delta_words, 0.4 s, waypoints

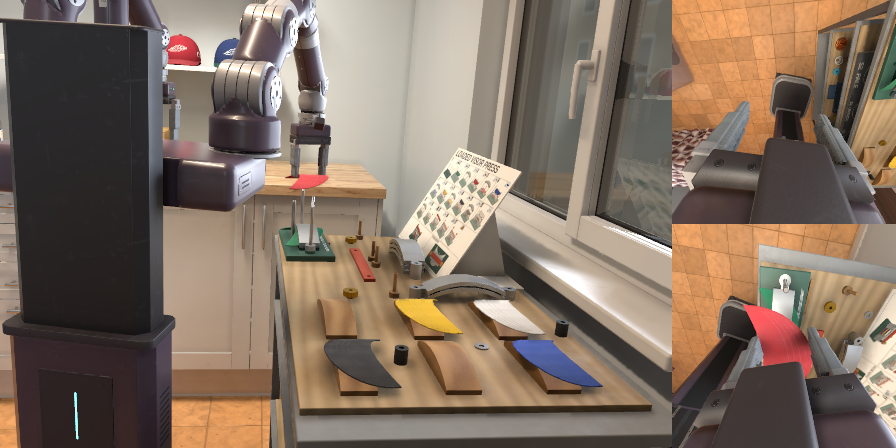R -56 250 1579, 0 100 -1, 90 0 44, 65. L -429 165 1481, 0 100 0, 99 0 -13, 94. Base. Camera 455, 1 24 97, 100 -6 0

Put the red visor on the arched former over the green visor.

R left 1 down 64 away 1 tipaway 0 close 10 L right 0 tipaway 0 B500500500
